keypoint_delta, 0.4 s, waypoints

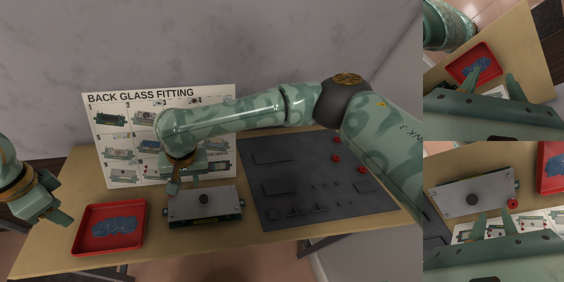R -66 451 243, -1 100 0, -99 -1 -13, 33. L -346 418 152, 0 100 -1, -79 1 62, 56. Base. Head -7 49. Camera 546, 0 75 66, 100 0 0

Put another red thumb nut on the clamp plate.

R639500540502500502503500496 L501500500499500500499500500 B500500500
